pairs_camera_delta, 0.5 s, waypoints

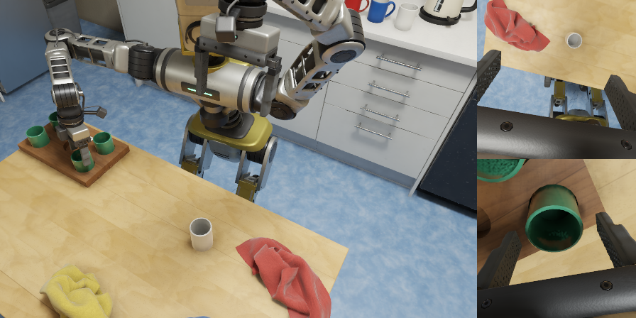R -486 -16 1123, -10 75 66, 66 54 -51, 80. L -10 -102 607, -11 81 58, -88 -35 32, 110. Base. Camera 1691, 1 -69 -72

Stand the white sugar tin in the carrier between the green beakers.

R: position x=+47 y=-13 z=-55 rotation rx=+1.5 ry=-3.8 rz=-5.4 grip=+14 | L: position x=+0 y=+0 z=+0 | base forward=+0 left=+0 turn_left=+0.0
